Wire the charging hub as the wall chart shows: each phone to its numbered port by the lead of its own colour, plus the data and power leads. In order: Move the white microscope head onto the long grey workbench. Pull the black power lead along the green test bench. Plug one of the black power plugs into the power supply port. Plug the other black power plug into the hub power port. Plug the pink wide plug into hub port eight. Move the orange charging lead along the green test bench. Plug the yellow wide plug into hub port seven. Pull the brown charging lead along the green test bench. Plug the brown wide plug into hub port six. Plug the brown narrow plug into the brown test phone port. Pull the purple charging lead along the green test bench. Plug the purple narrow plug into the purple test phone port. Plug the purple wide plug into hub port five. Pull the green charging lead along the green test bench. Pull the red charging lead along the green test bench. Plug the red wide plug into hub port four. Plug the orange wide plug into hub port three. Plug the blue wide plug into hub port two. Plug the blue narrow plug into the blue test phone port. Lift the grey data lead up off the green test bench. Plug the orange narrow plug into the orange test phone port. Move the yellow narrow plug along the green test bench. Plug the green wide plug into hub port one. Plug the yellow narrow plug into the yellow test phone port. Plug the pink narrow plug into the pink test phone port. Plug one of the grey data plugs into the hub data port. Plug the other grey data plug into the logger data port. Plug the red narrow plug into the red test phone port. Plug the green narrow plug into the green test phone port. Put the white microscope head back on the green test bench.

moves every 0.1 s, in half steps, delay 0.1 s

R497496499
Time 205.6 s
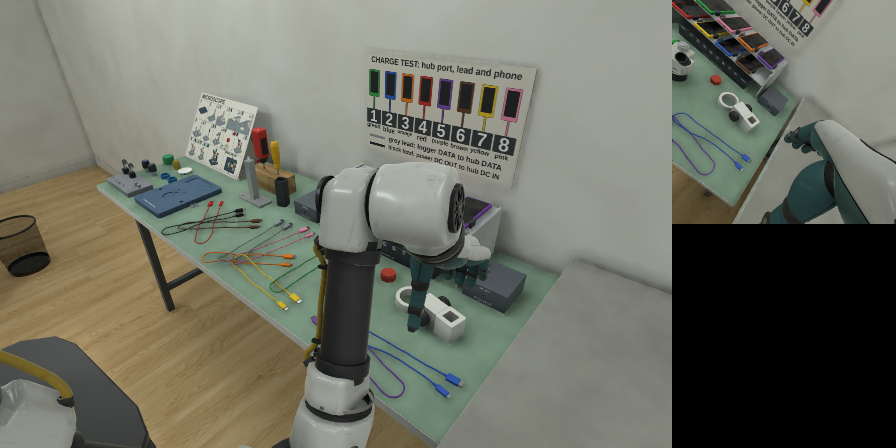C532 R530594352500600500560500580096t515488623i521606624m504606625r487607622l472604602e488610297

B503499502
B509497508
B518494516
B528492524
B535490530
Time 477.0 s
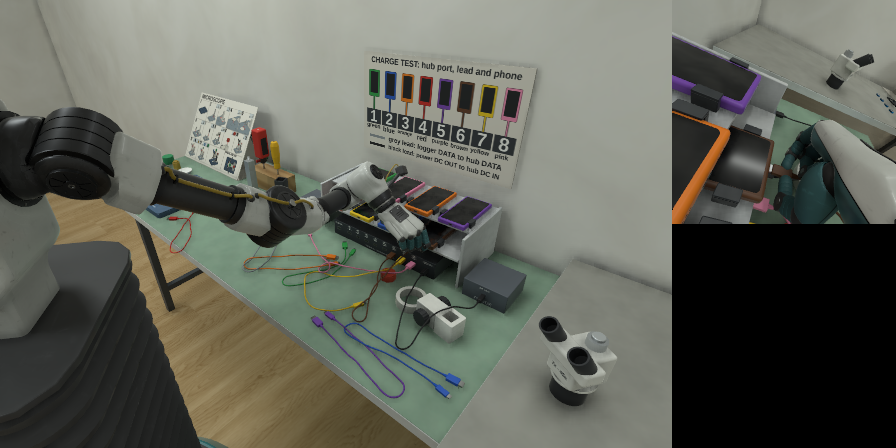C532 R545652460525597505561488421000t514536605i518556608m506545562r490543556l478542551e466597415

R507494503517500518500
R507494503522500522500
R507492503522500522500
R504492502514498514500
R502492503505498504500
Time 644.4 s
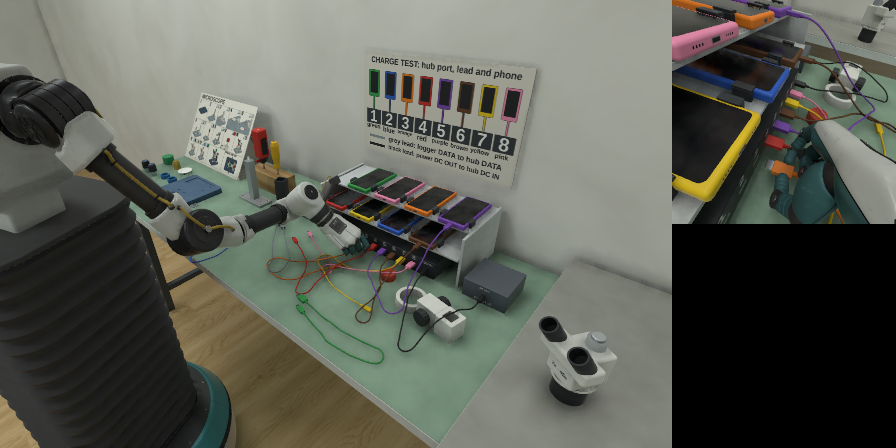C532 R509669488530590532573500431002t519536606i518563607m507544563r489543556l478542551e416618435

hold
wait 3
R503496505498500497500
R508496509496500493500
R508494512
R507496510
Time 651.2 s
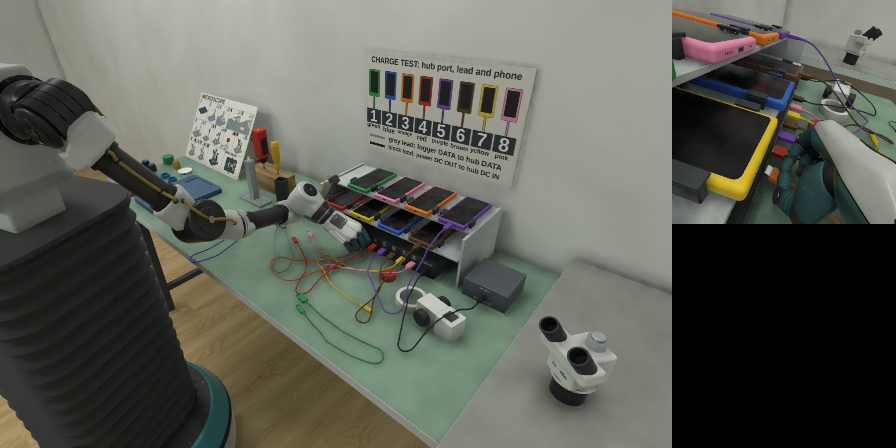C532 R512668490541589520568485429000t517540606i519551608m507544568r490541561l479540555e415617445

R483484485500502500500t500497500i500504500m500500502r500500502l500500502
R475484481501506504500t500493501i499509500m499500505r500498503l500500503
R470486479504512509500t500493502i499510501m499500505r500498504
R467488479506516516500t500495500m500499503r500499503l500500502
R466488477505518518500m500500502
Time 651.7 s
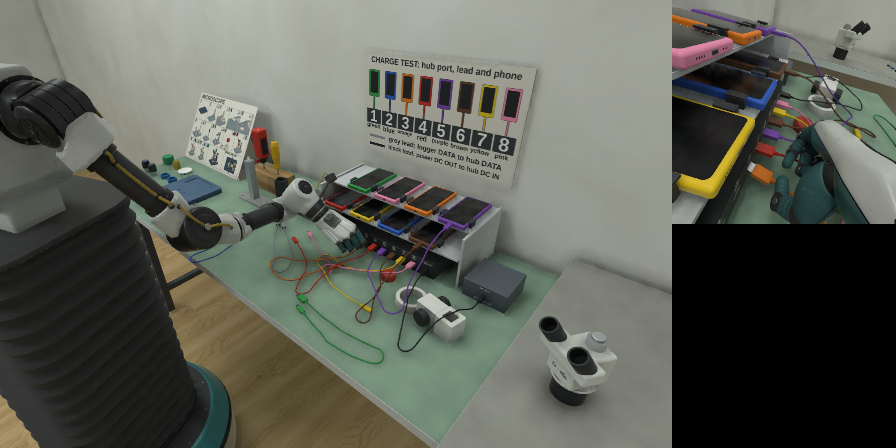C532 R507666486538590519564489424004t517533607i518561608m506544573r490539565l479540558e414619440

R466488477505518518500t500500499r500501501l500499501
R470490479506518516500
R481492489
hold
R497498499
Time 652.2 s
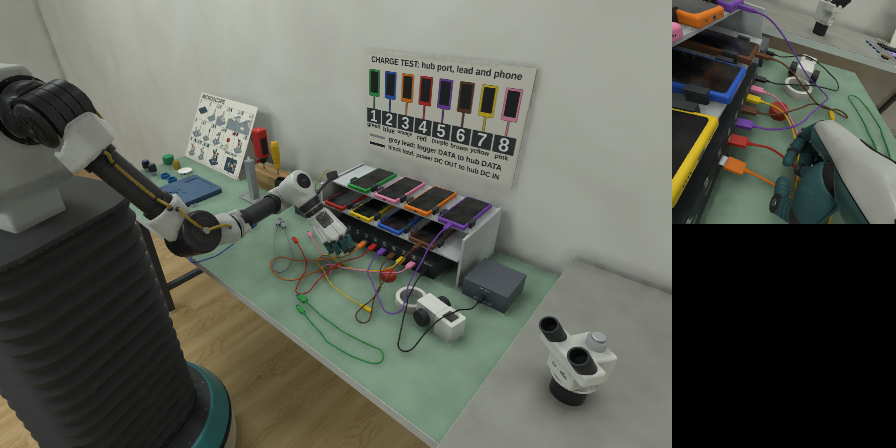C532 R500664481529594519555500416005t517533606i518562608m506544574r490540566l478539559e415619436

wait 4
R500496500
hold
hold
R497496499
hold
R505498504499496496500
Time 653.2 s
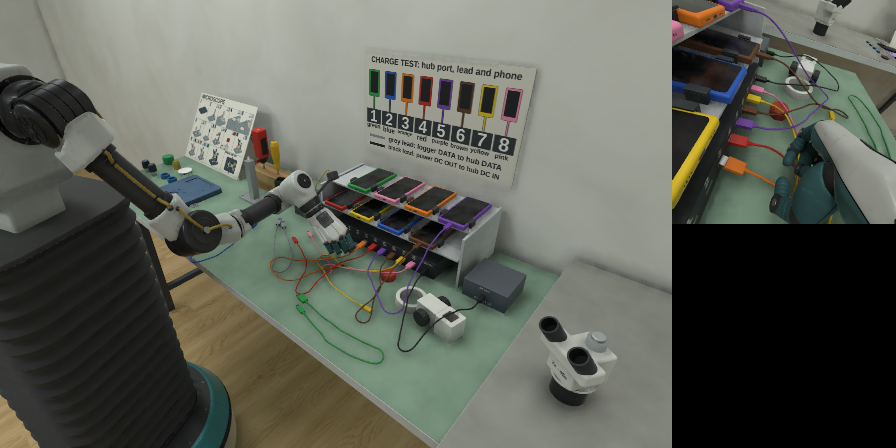C532 R500664481529594519555500416005t517533606i518562608m506544575r490540566l478539559e415619436

R516504513497490488500
R526508521493482483500
R529510526493478478500
R527512523494480480500
R517516515497488488500
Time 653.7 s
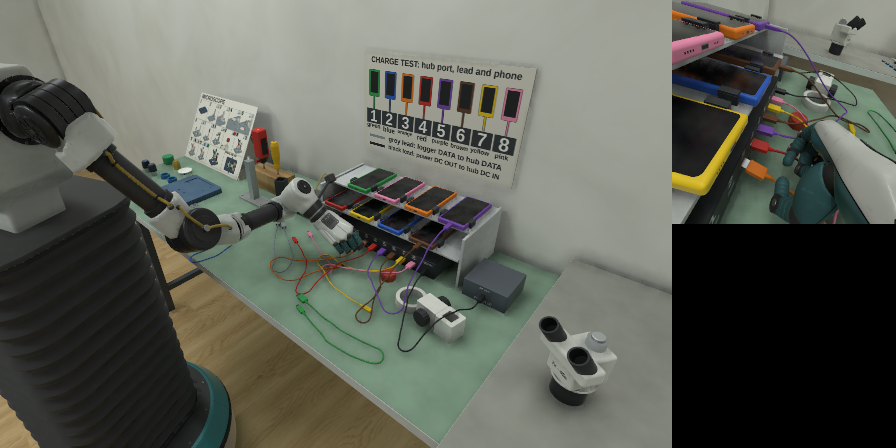C532 R507667486539590519565488425005t517533606i518562608m506544575r490540566l478539559e414619439

R508516509500494493500
R502514503
R498510501
hold
hold
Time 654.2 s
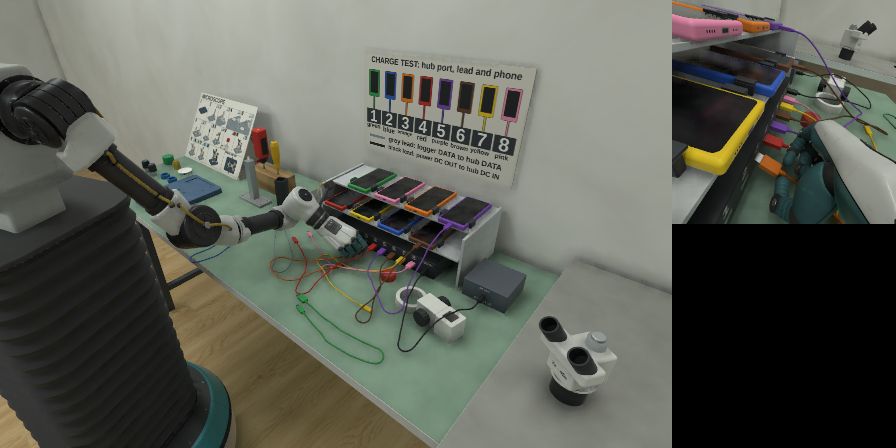C532 R509671488542589520567485428005t517533606i518562608m506544575r490540566l478539559e413619443

hold
Rt500505500i500495499
Ri500494499
hold
Ri500495500
Rt501499499i501497499
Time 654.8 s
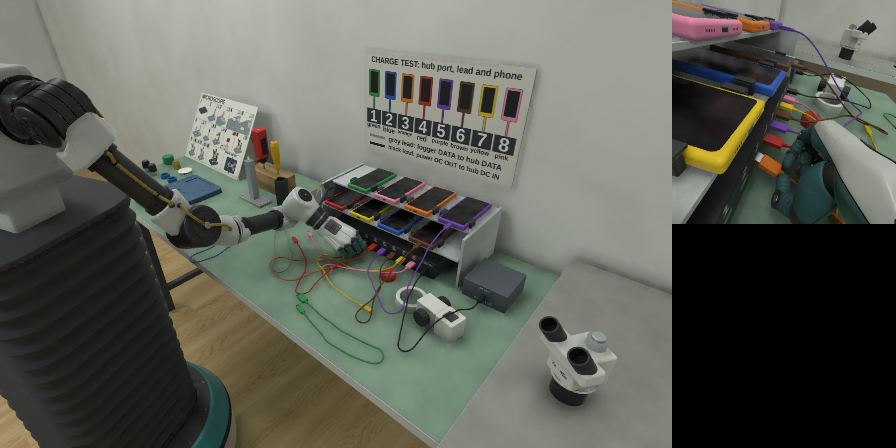C532 R509671488542589520567485428000t517537606i518558608m506544574r490540566l478539559e413619443

Rt501504496i501493495m500500497r500500498l501500498
Rt501509494i502489493r500500497
Rt501513493i503487492m500500497r500500497l501501497
R499492498i503486492m500500497r500500497
R501488497500498500500t502512494i503488493m500500497r500500497l500500498
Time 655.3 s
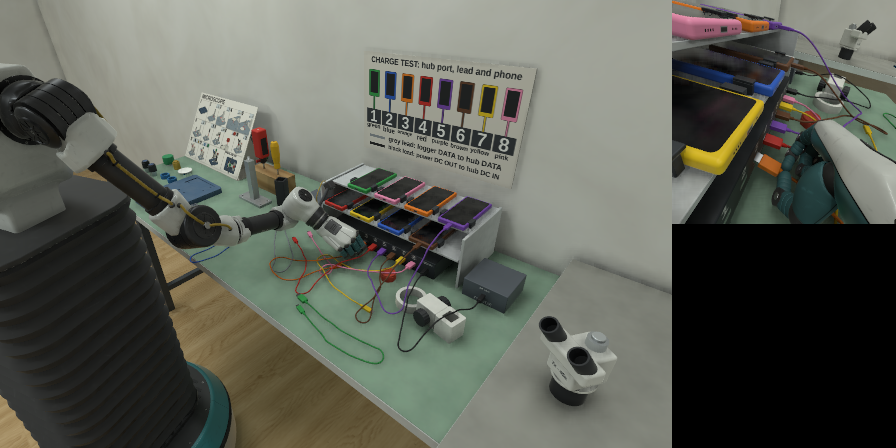C532 R509671488542589520567485427000t518539604i519554607m506544571r490540563l479540557e413619443

R503486498t502513493i503486492m500500497r500500497l500500498
R503484498500498500500t502514492i503485491m500500497r500500497l500500498
R504484499t502515491i503484490m500500497r500500497l500501498
R504488502t503516490i504484488m500500497r500501498l500501498
R503492505t503517489i504483487m500500497r500501498l500501498
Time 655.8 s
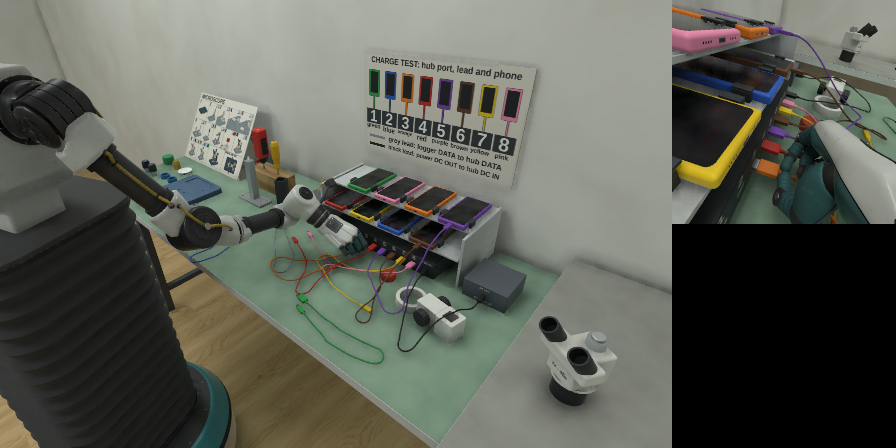C532 R510669487541589520568485428000t517539605i519553608m506544566r490540558l479540553e414619441

R503494505
hold
Rm500501499r499501499l500501499
hold
R503494505
R504494507t503518489r500502499
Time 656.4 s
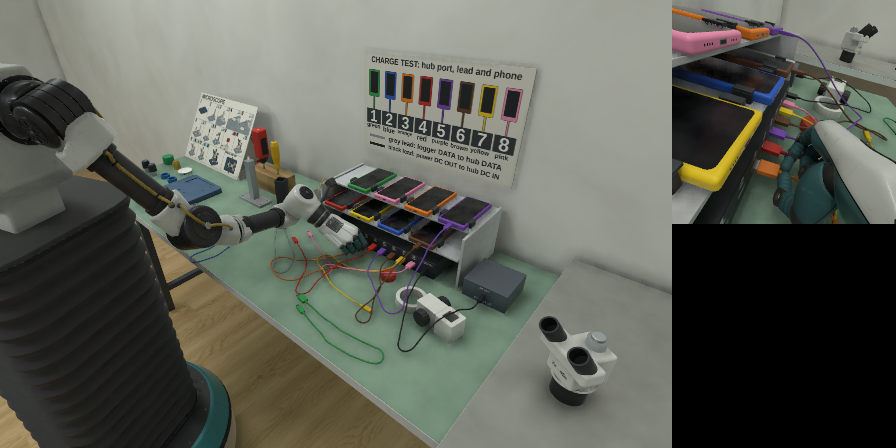C532 R510669487541589520568485428000t517539605i519554608m506545563r490542556l478542551e414618441

R507492510
R506492513
R507492514
R507492514
R510492515
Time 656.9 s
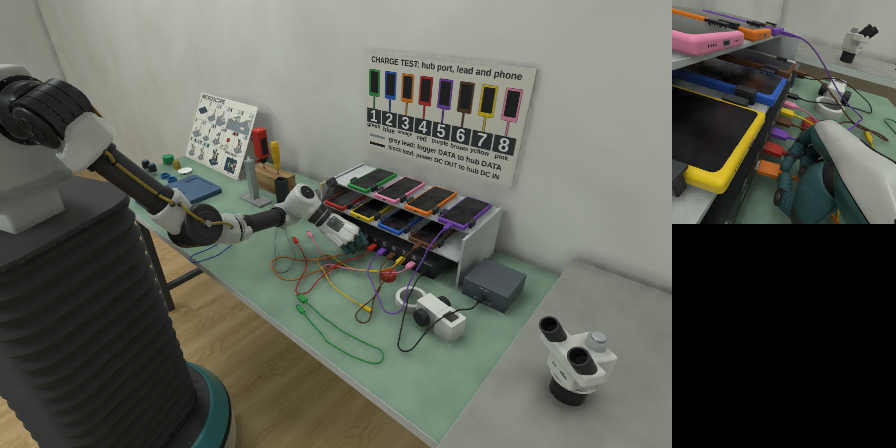C532 R511669488541589520568485428000t516539606i519554609m506545563r490543556l478542551e414618443

R509494513
R509492513
hold
R509492513
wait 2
R503494508t504515491i504484489m500500501r500499501l500499501
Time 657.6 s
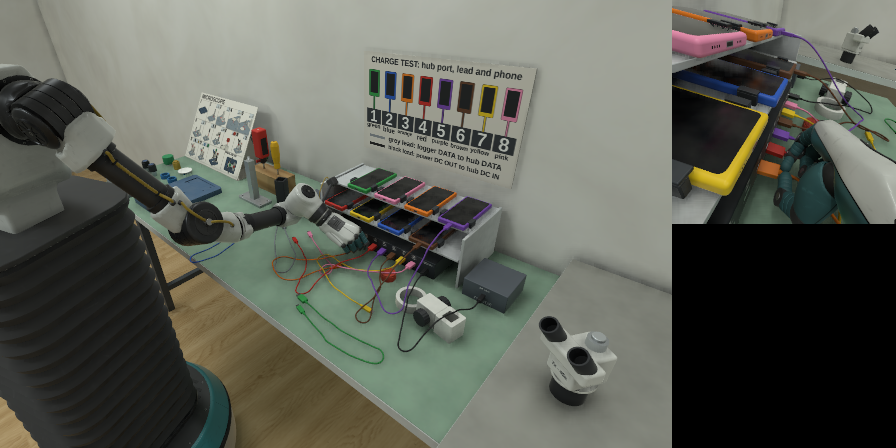C532 R511669488541589520568485428000t516539606i519554609m506545563r490543556l478542551e415617444

R498496501500500500500t503506496i502494494m500498503r500498503l501498502
R497496499t501495500i499506498m500498508r500497508l500499505
Rt501491502i499510499m500499509r500499505l501499505
R499492498t501489503i498511501r500500503l500499503
R496486498t501490502r500500502l500500502
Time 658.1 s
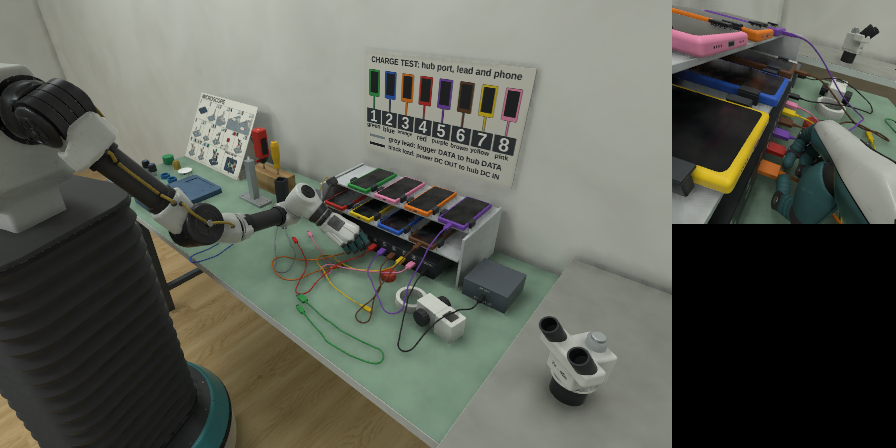C532 R511669488541589520568485428003t517534606i518561607m506543572r490541562l478540556e415618443

R487470499502500499500t501491501i499504500m500501502l500500502
R476458504502498499500t500497499r500500502
R457454519503496501500t500501499m500500501r500500502
R441460537506494501500l501500501
R431470548507494503500
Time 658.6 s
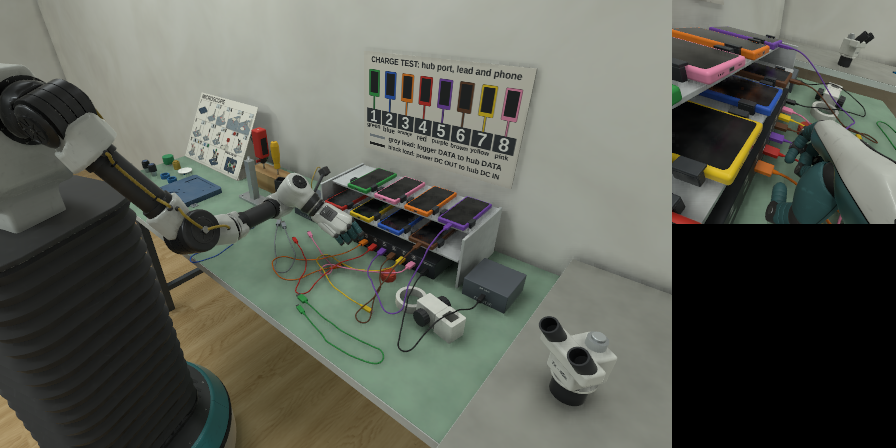C532 R504660491541589523569486429014t518526606i517567608m506544574r490540565l478540558e413620439

R433480552505496504500r500500501l500499501
R444490542503498505500l500499501
R455496530503498505500
R476498514
R491498504501500502500
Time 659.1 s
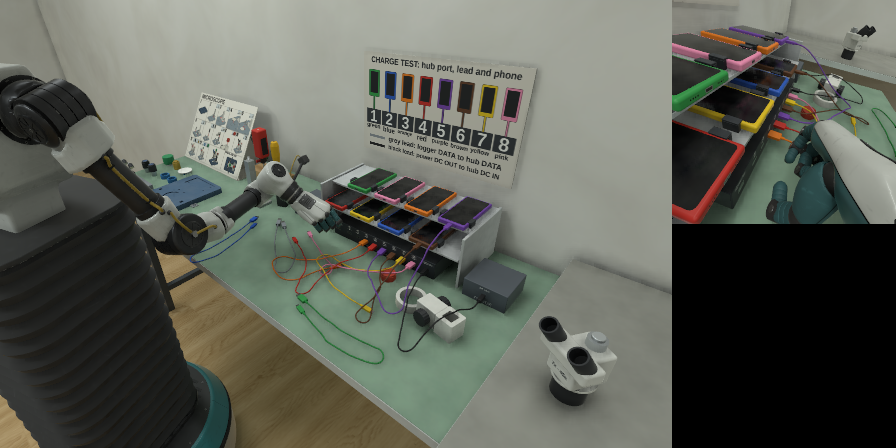C532 R489657502537589527572492431013t518527606i517567608m506543574r490540566l479539560e404623443

hold
hold
B497502503
B490509512
B479518524
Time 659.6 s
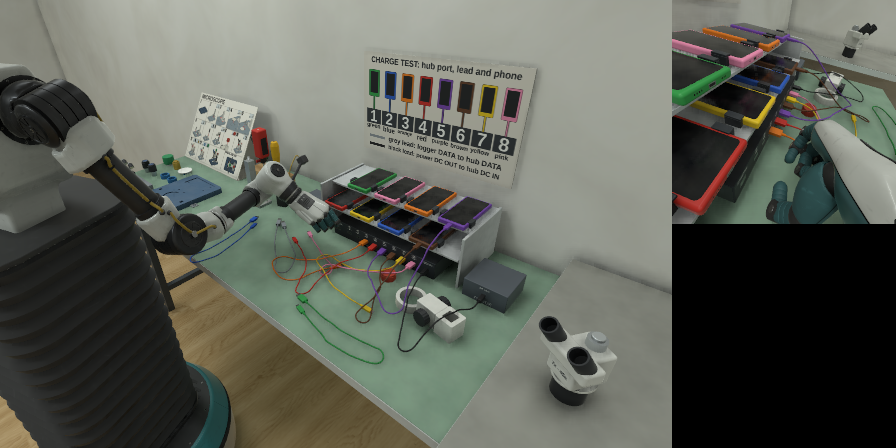C532 R488658503536589528572492431013t518527606i517567608m506543574r490540566l479539560e403623443

B470526534
B464530540
B463531541
B468528537
B475521529
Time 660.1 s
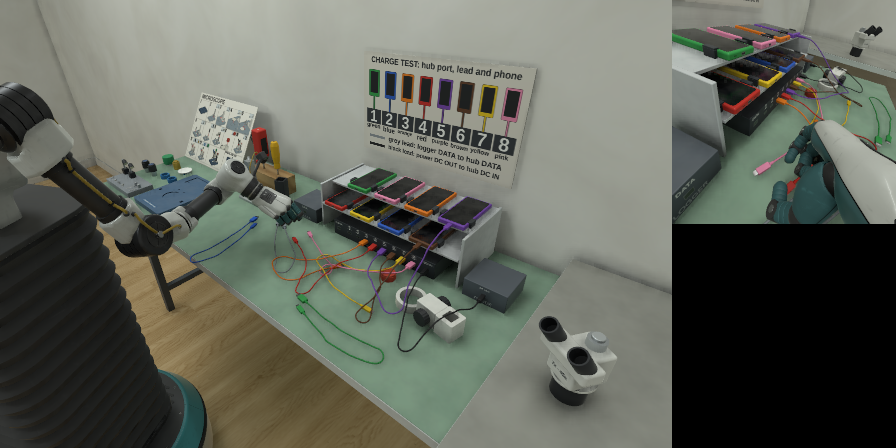C532 R457657513532589532581492442013t518527606i517567608m506543574r490540566l479539560e384624442

B485513518
hold
hold
hold
hold
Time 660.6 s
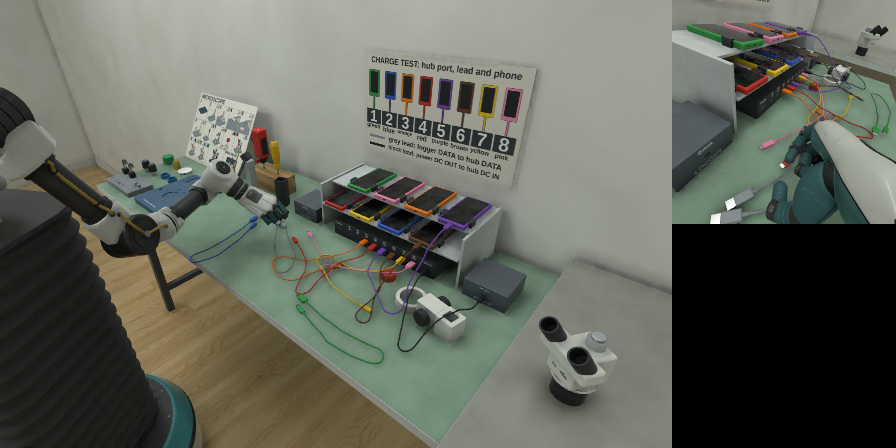C532 R449658516530589534583492445013t518527606i517567608m506543574r490540566l479539560e376623442

hold
hold
hold
hold
hold
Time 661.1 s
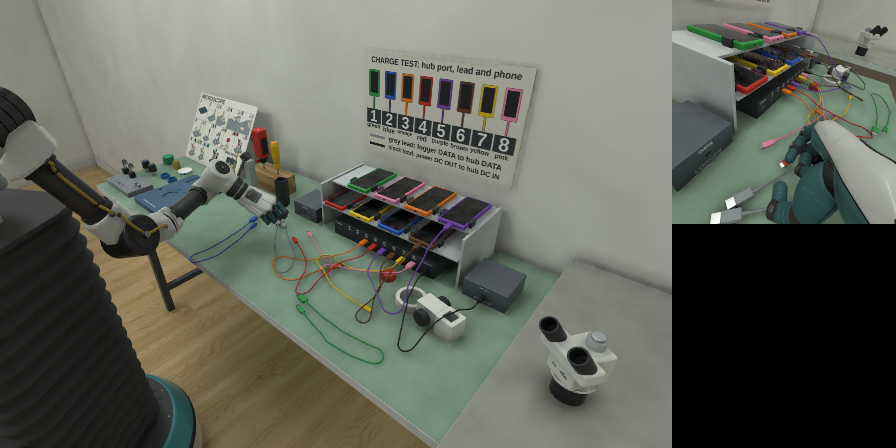C532 R449657516531589534583492445013t518527606i517567607m506543574r490540566l479539560e376624442

hold
R474494512501498502500
R450492526503496505500
R428496536502494506500
R415504542502492506500
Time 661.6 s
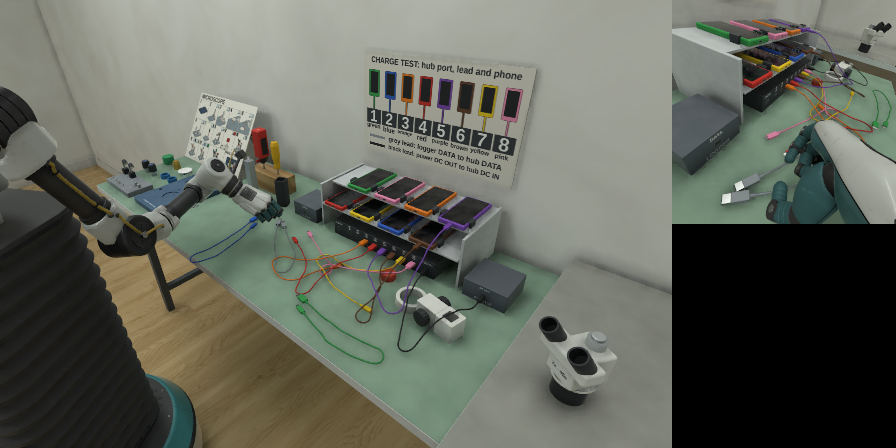C532 R442657520528589535584495447013t518527606i517567608m506543574r490540566l479539560e373624444

R408514542503492505500
R411520540503494505500
R431528529502494503500
R456530520501496502500
R477520508501498502500
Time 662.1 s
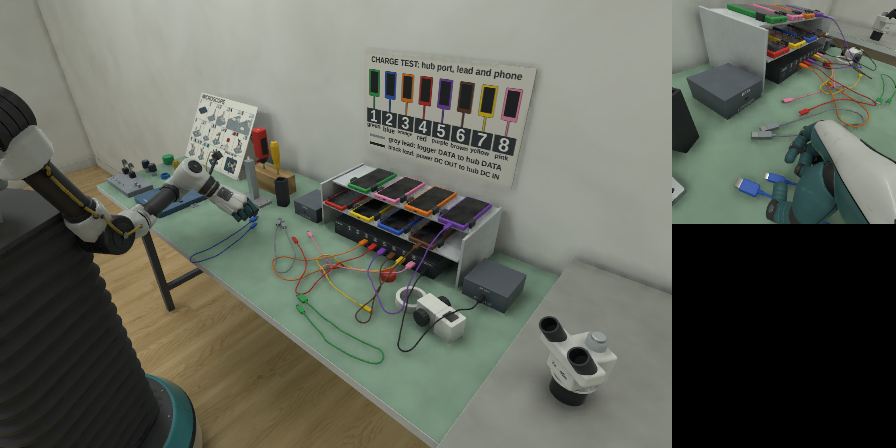C532 R421663530522590538588499452013t518527606i517567608m506543574r490540566l479539560e357626450

hold
R497498499
hold
R498498501
R506504513
R513510527500502500500
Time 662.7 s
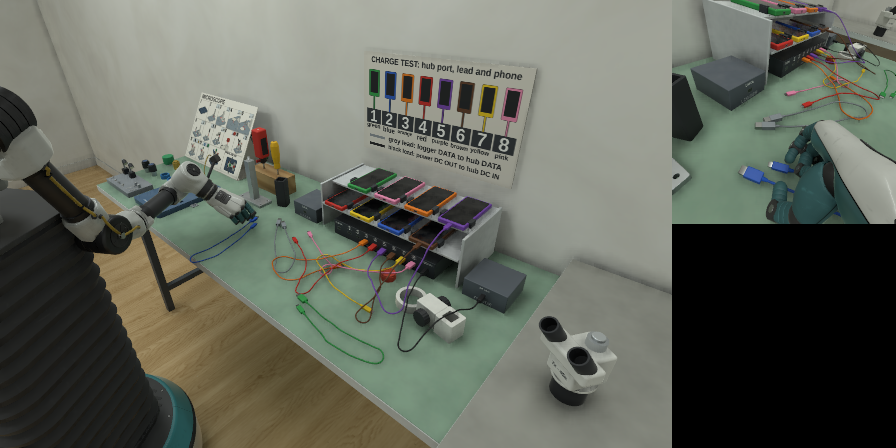C532 R419665531521590539588500452013t518527606i517567608m506543574r490540566l479539560e355626450

R516518535
R516524535500502500500
R510526522
R503524508
R499520498
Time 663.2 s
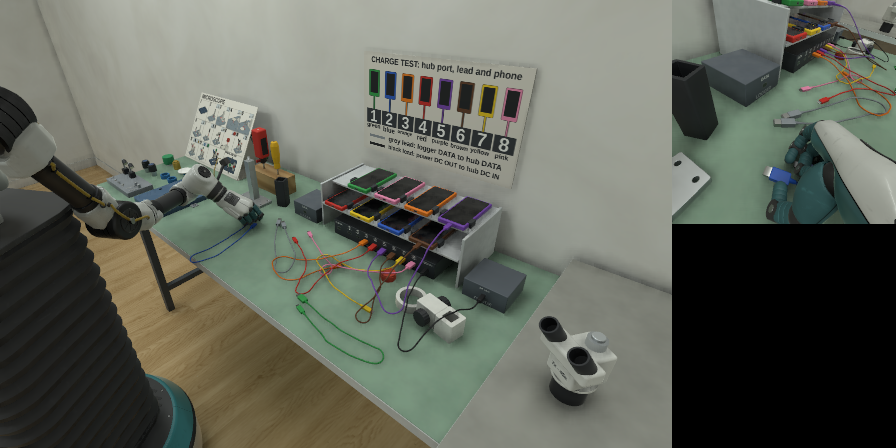C532 R423672539521590538587500451013t518527606i517567608m506543574r490540566l479539560e358622459

R498510497
R498506497
hold
hold
Rt500505500i501495500
hold
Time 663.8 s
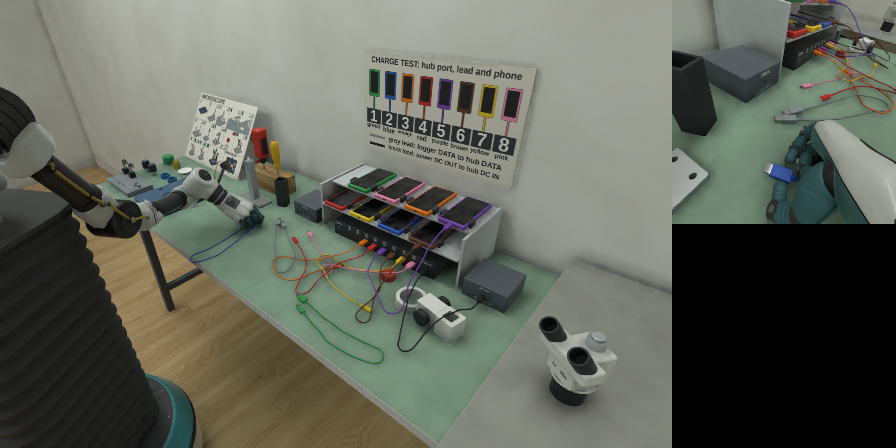C532 R423674539522590538587499451013t518527606i517567608m506543574r490540566l479539560e358621460

Ri501495500
Ri500495500
Rt500501500i500495500
Rt500499500i499500500
Rt500504497i501495497m500500499r500500499l500500499
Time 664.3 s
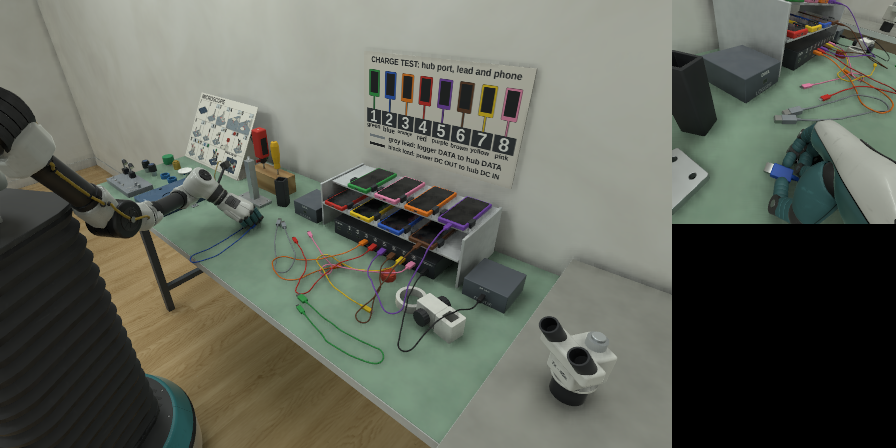C532 R423674539522590537587499451005t518532607i518560608m506543574r490540566l479539560e358621460

Rt501512494i502489493m500500497r500500497l501500497
R497504499t502517491i504484490
R497496499m500500497r500500497l501501497
R494486499t502518491i504482490m500500497r500500497
R495466496t501516491i503484491m500500497r500500497l500500498
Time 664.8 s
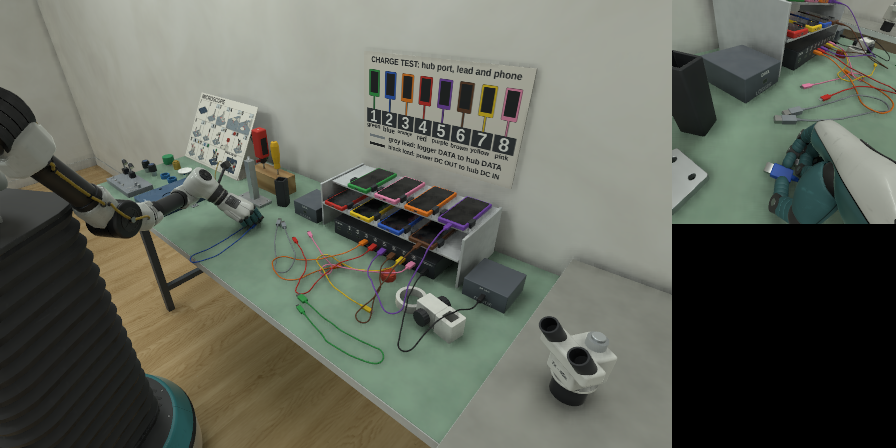C532 R424674538521590538587500451004t518533606i518559607m507543571r490540563l479539557e359621460

R495448496t500512494i502488494m500500497r500500497l500500498
R497446495t500508496i502492496m500500497l500500498
R497456495i501492495m500500497r500501497l500501498
R498472497m500500497l500501498
Rm500500497r500501498l500501498
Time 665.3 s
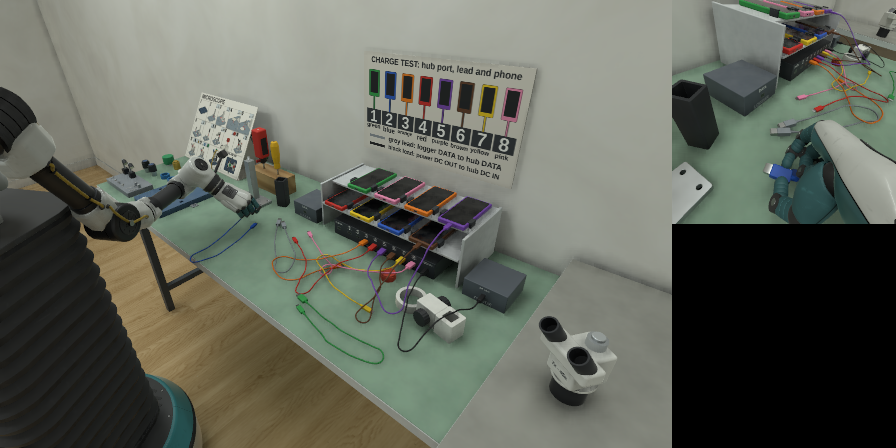C532 R423664538521590538587500451004t518533607i519559608m507544566r490540559l479540553e358623458

Rm500501498r500501498
Rl500501499
R498492497
R506474491500502500500r499502499
R518452483500506500500
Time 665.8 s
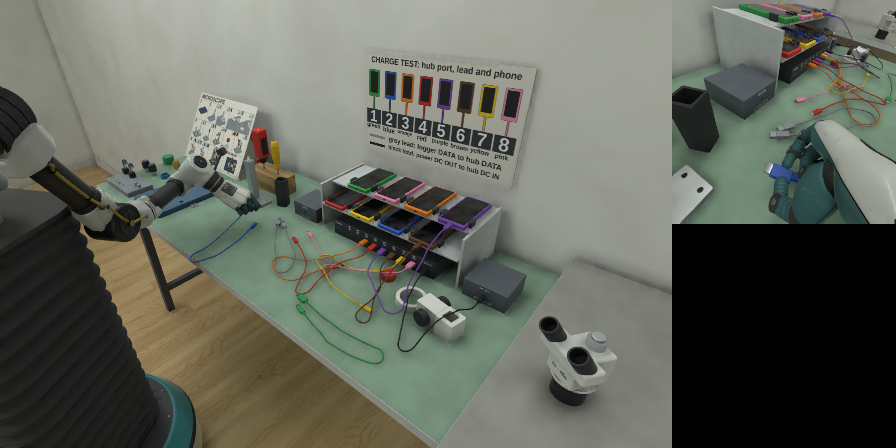C532 R423662537521590538587500451004t518533607i518559608m507544563r490542556l478542551e358623458

R533434471500510500500
R546428460500514500500
R554428455500514500500
R555430456500516500500t500509495i502491495
R545442463498514501500t500508495
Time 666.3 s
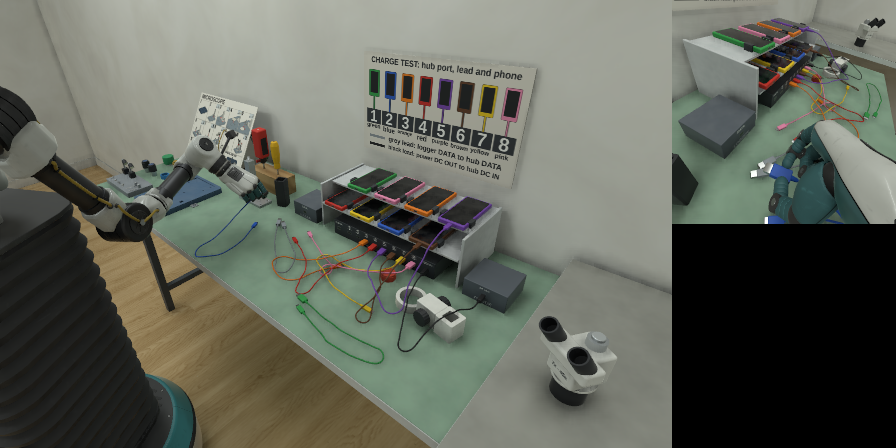C532 R435645528525590536581500442004t518533607i518559608m507544563r490543556l478542551e367622456

R533456471498512501500t500509495
R518476483t500508496
hold
hold
R497496499
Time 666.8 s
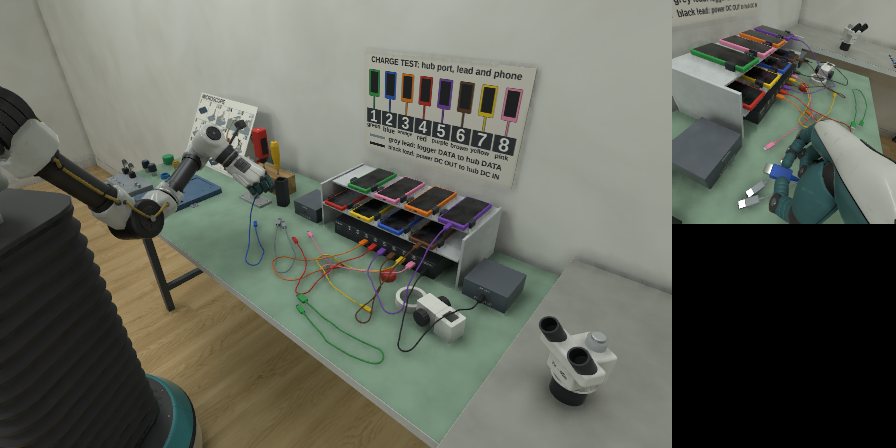C532 R441638523527590534577501436004t518533607i519559608m507544563r490543556l478542551e374620455

hold
hold
hold
B499499501
B497496504
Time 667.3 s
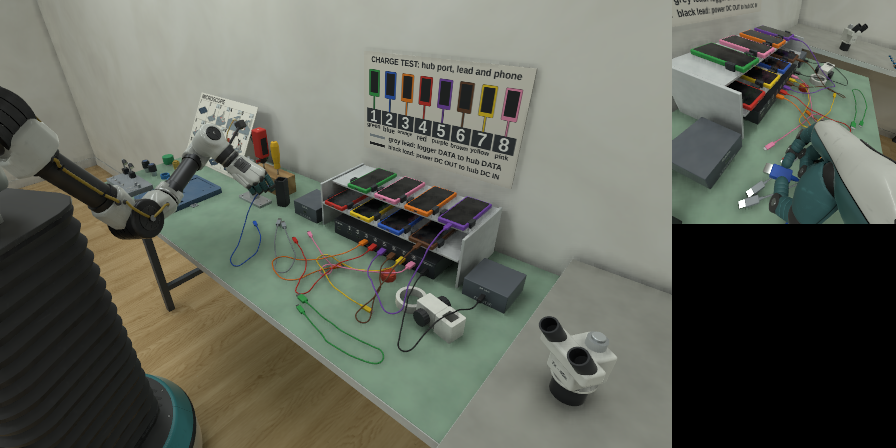C532 R441638523527590534577501436004t518533607i519559608m507544563r490543556l478542551e374620455

B493491509
B488486516
B484481522
B480475526
B477471530
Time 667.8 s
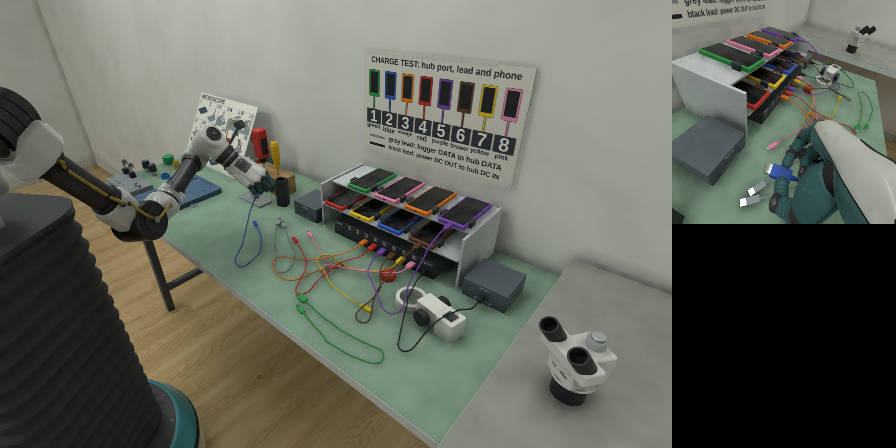C532 R441638524525590535581500441004t518533607i519559608m507544563r490543556l478542551e378620452

B475468534
B473466537
B472465538
B472465538
B472465537
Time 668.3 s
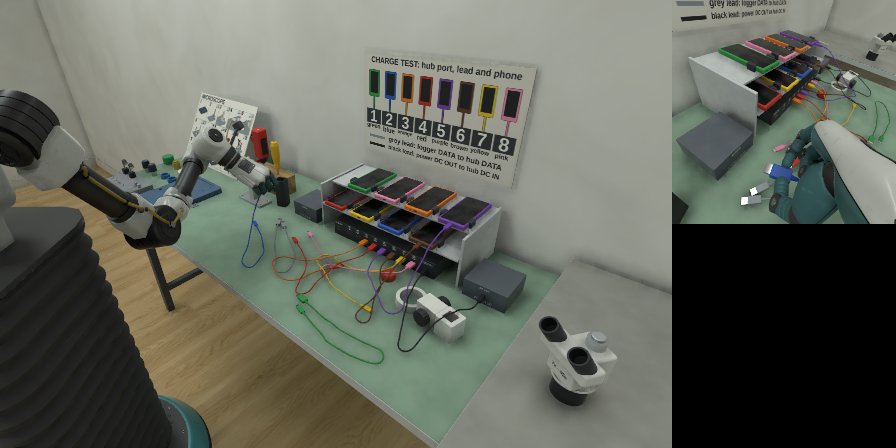C532 R443638524520590538588501452004t518533607i519559608m507544563r490543556l478542551e389620445

B473467535
B475469533
B478472529
B482477524
B486482520
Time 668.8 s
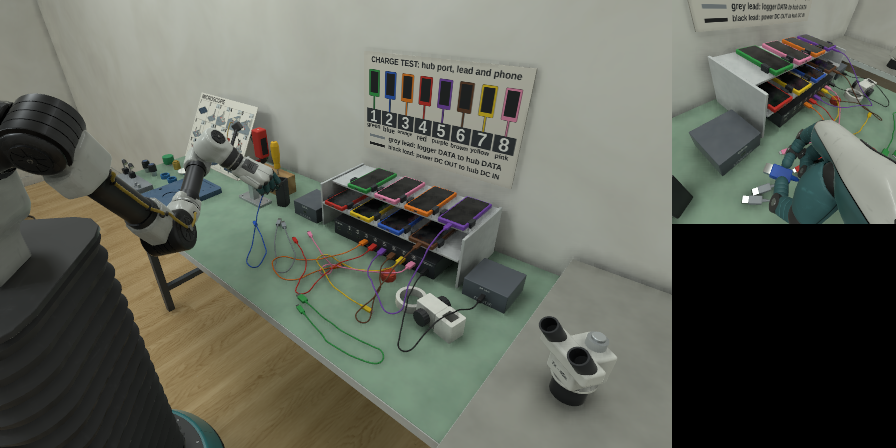C532 R444638524515590540593501463004t518533607i519559608m507544563r490543556l478542551e400620439

B490488514
B494493508
hold
hold
hold
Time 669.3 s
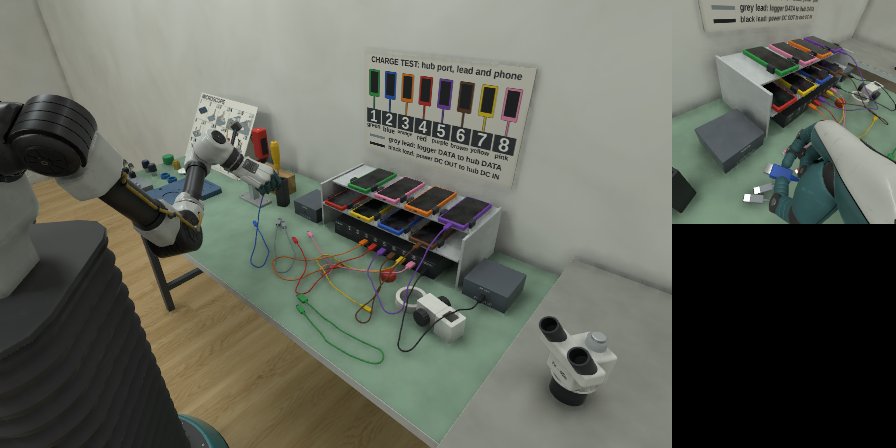C532 R443638524514590541594501467004t518533607i519559608m507544563r490543556l478542551e404620438

hold
hold
hold
hold
hold
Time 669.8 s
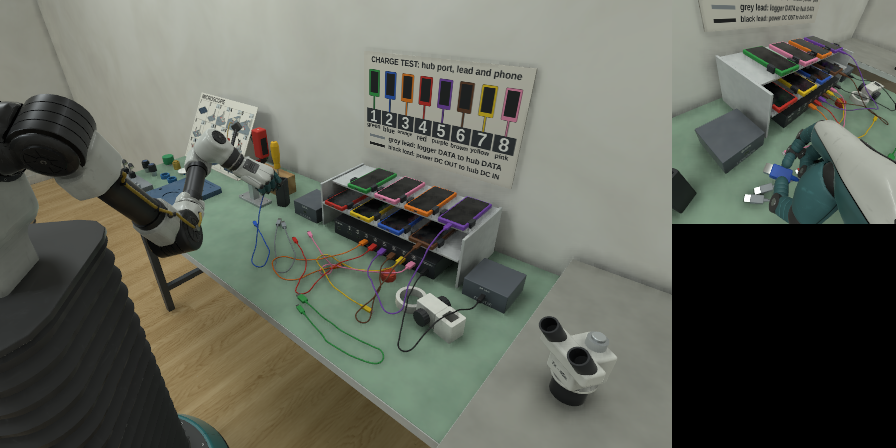C532 R444638525514590541594501467004t518533607i519559608m507544563r490543556l478542551e404620437

R522494486500504500500
R547490473498510501500
R571492462498514501500
R583498455497516499500
R587506450497516499500
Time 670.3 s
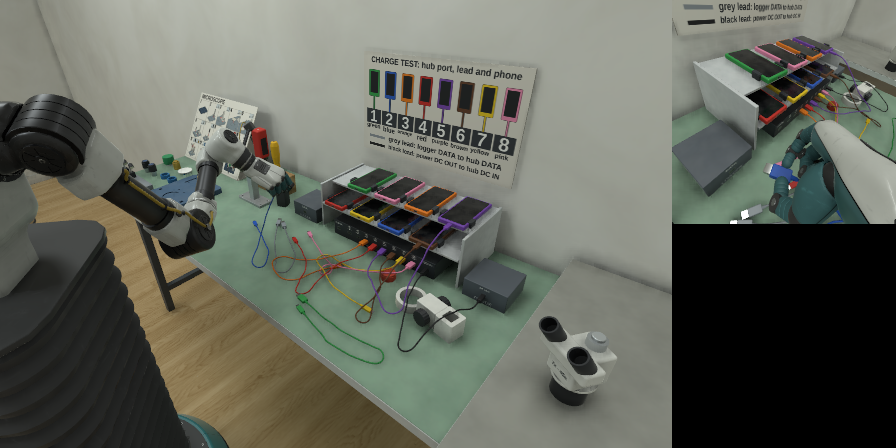C532 R455637519517591539591501459004t518533607i519559608m507544563r490543556l478542551e412619435

R584514449500516500500
R581520448500516500500
R579528450500518500500
R578536451499518498500
R574542453499516498500
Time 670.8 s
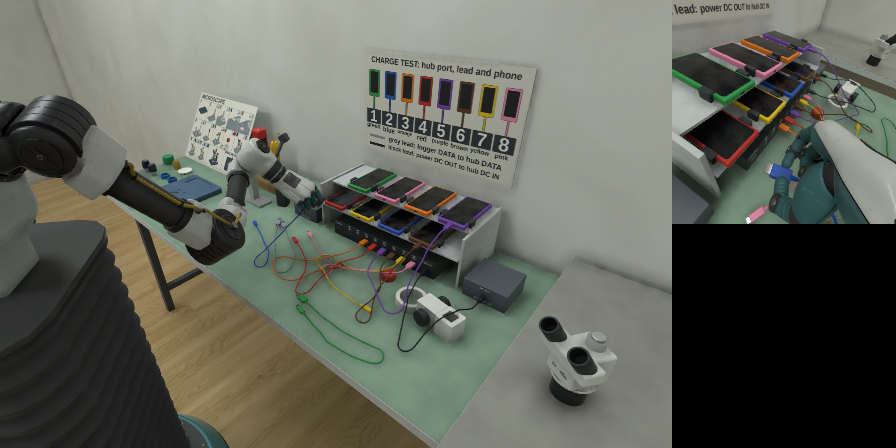C532 R478644506522591535584501446004t518533607i519559608m507544563r490543556l478542551e431614425

R571550455502514499500
R568556457502514499500
R564562460502514499500t501511494i502489493m500501500
R557564467501512497500t501512493i502487492
R544560480501508497500t501514492i502485491
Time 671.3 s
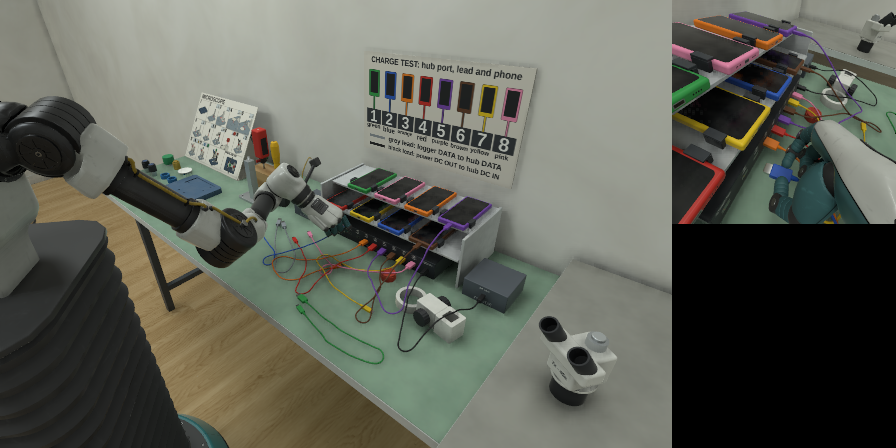C532 R498660494527590533576500435004t518533607i519559608m507545563r490543556l478542551e439611419

R529546493502506499500t501516491i503484490
R513524498t501518490i503483488
Ri501483488
R497496499t502516491i501484490
Rt502513493i502487493m500500499
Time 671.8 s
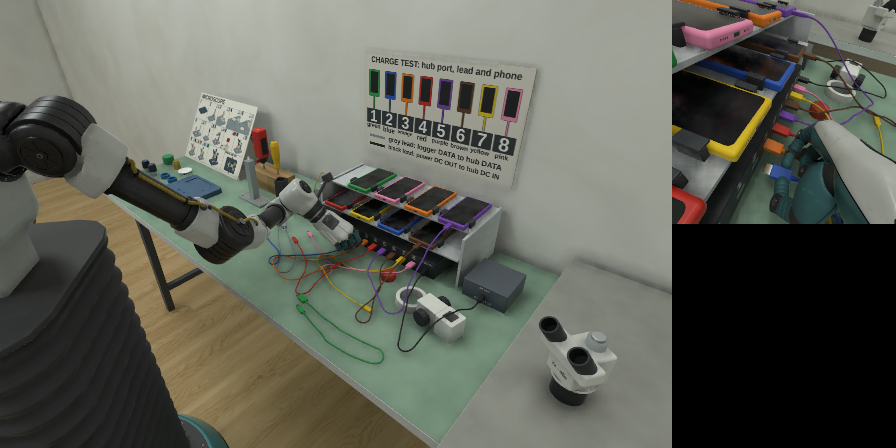C532 R504669493529590532573500432004t517533607i519559608m507545563r490543556l478542551e436612422

Rt501509495i502490495
R502496503497500495500
R507494510496500493500
R505494511497500495500
R506494508
